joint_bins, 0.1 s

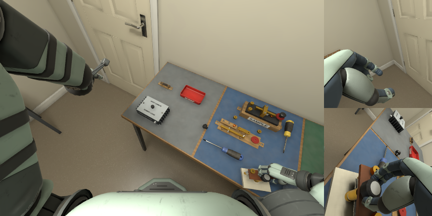R joints 145 63 -65 114 -43 -21 -122, 194 -431 89, -1 1 -100, 66 75 0, 26, tips 11 18 105, 20 58 105, 5 57 105, -8 35 50. L joints 151 -6 -1 127 20 27 70, 540 261 330, 53 -19 -83, -56 -81 -18, 18, tips 13 -18 105, 13 -61 106, 6 -37 62, -9 -34 55. Torso joints 830. Base. Head 0 58. Camera 121 -3 747, 53 0 -85, 0 -100 0

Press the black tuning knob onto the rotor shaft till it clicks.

128 128 128 128 128 128 128 36 128 125 129 128 129 129 128 128 128 128 128 128 128 128 128 128 128 128 128 57 128 128 128 128 128 128 128 128 128 128 128 128 128 128 128 128 128 128
